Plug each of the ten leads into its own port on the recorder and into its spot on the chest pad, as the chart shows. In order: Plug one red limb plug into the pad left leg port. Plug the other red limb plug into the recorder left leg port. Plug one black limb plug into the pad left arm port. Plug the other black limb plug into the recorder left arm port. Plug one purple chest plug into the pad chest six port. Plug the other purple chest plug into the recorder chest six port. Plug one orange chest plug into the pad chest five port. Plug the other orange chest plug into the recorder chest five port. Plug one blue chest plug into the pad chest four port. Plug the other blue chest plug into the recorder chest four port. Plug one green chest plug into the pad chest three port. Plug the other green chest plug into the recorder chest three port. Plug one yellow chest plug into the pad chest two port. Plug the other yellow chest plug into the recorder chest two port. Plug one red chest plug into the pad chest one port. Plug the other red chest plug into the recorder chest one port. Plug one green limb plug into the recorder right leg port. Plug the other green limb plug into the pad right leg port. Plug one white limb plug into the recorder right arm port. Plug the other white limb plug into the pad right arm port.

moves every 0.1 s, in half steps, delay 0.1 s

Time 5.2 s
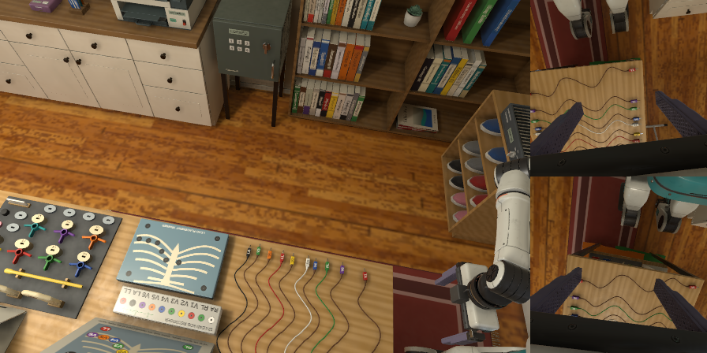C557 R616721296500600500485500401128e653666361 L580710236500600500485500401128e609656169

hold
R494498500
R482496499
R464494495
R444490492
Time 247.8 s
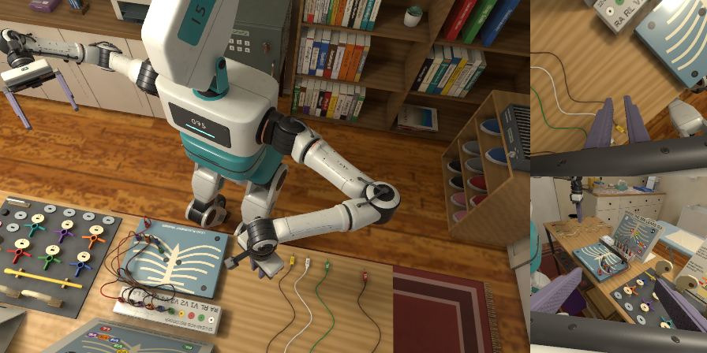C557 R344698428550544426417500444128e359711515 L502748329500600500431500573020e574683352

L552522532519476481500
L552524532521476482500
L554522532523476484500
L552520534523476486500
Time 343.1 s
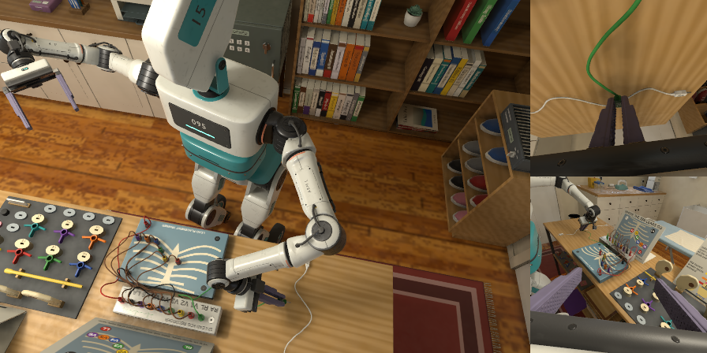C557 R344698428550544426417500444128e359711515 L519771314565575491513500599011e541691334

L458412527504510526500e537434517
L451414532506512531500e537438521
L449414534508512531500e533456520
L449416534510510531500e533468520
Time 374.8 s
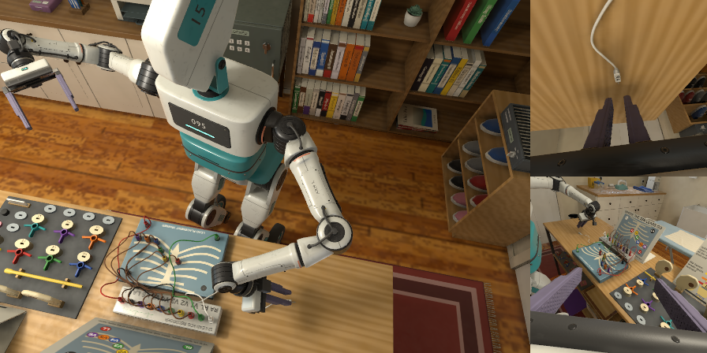C557 R344698428550544426417500444128e359711515 L524768314568574498503500600020e548697336

L500502500500500498500
hold
hold
L500512502e496492498
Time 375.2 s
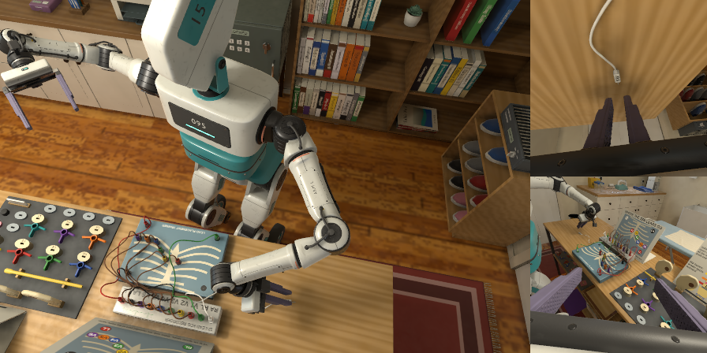C557 R344698428550544426417500444128e359711515 L524769314569572498504500600020e546697336

L498526502e488492495
L498538502e479496492
L498546504498498498500e475498492
L498542502e478502494
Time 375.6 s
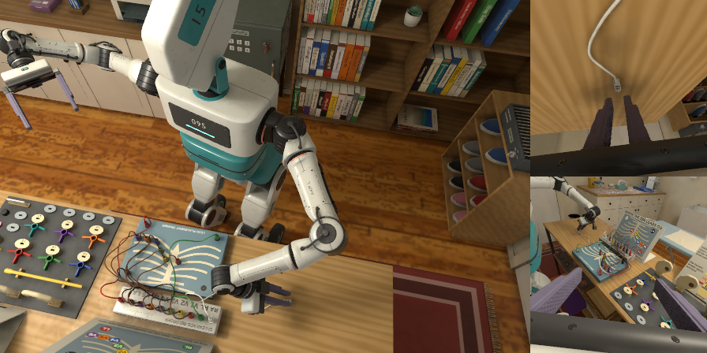C557 R344698428550544426417500444128e359711515 L524775315570572498503500600020e544696335

L500534502e480496495
L500524502
L498514500
hold
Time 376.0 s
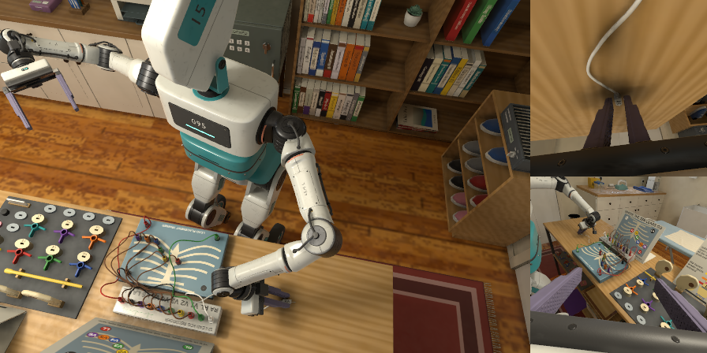C557 R344698428550544426417500444128e359711515 L524782315570571498503500600020e539696334

hold
L500502500500500500480
hold
L500500500
hold
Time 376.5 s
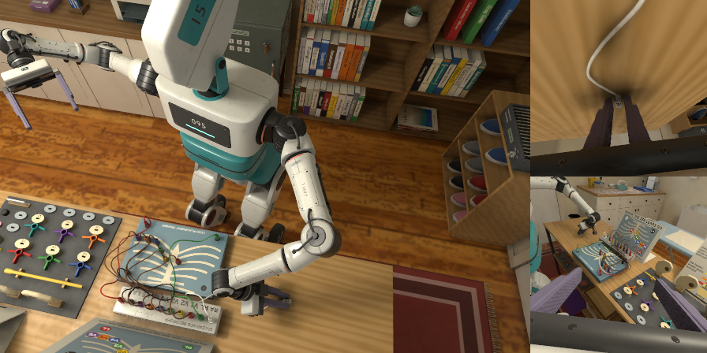C557 R344698428550544426417500444128e359711515 L524782315570571498503500600020e539696334

hold
hold
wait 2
L500488500
L500476500
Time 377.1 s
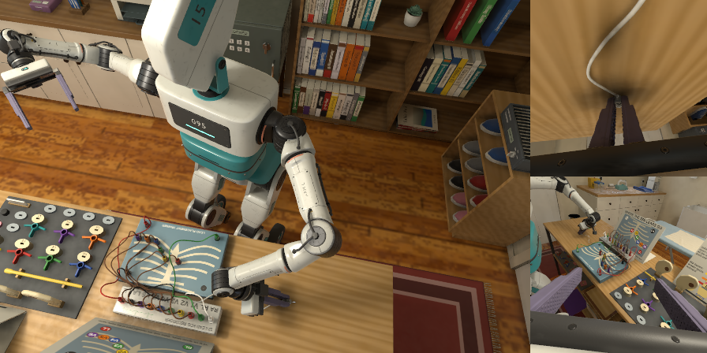C557 R344698428550544426417500444128e359711515 L524782315570571498503500600011e539696334

L498458500502500504500
L492444501502500506500
Re500500500 L484440503501500514500e524454506
L476442504500500520500e525452508
